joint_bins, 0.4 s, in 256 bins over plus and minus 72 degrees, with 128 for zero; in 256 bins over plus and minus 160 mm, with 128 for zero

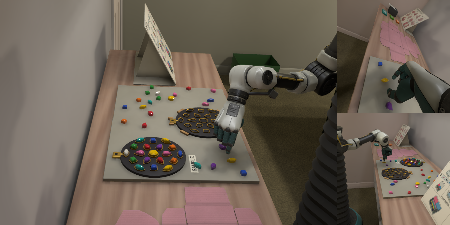R joints 5 10 101 31 -75 -35, 449 -217 858, 0 0 -100, 80 61 0, 17, tips 15 25 124, 15 70 125, 6 44 74, -10 41 66, -22 39 60. Torso joints 452. Base. Camera 1140 510 1510, -46 -74 -49, -86 50 6

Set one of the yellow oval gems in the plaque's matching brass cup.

132 128 124 134 123 115 44 128 128 128 128 128 128 128 128 128 128 128 128 128 128 128 128 128 128 128
